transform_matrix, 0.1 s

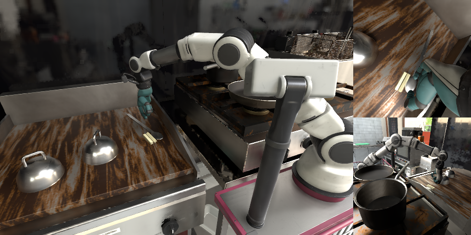R 740 383 100, -64 -12 -76, 76 7 -65, 21, tips 17 22 106, 17 72 107, 6 44 75, -10 40 66. Camera -6 533 497, 83 -32 -46, -36 -93 -1
matrix: -0.129 0.757 -0.640 0.740 0.991 0.071 -0.117 0.383 -0.043 -0.649 -0.759 0.100; gripper: 0.021; thumb: 0.017 0.022 0.106; index: 0.017 0.072 0.107; middle: 0.006 0.044 0.075; ring: -0.010 0.040 0.066

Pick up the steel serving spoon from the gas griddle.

matrix: 0.142 0.785 -0.603 0.748 0.975 -0.215 -0.051 0.382 -0.169 -0.581 -0.796 0.096; thumb: 0.017 0.021 0.107; ring: -0.010 0.040 0.067
